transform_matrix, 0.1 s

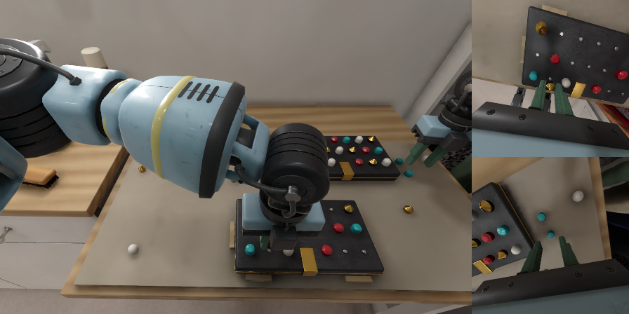R 566 -478 69, 0 1 -100, -17 -98 -1, 34. L 345 -65 90, 0 0 -100, -2 -100 0, 18. Base. Head 0 46. Camera 184 0 477, 70 0 -72, 0 -100 0
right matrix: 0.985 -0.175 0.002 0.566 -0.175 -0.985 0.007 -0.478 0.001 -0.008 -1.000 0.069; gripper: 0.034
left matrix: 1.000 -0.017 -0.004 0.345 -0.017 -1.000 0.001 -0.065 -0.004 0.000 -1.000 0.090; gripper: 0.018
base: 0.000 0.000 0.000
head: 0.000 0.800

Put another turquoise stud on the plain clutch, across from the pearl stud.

right matrix: 0.985 -0.174 0.003 0.566 -0.174 -0.985 0.006 -0.477 0.002 -0.006 -1.000 0.064
left matrix: 1.000 -0.017 -0.005 0.345 -0.017 -1.000 0.001 -0.065 -0.005 -0.001 -1.000 0.085; gripper: 0.000
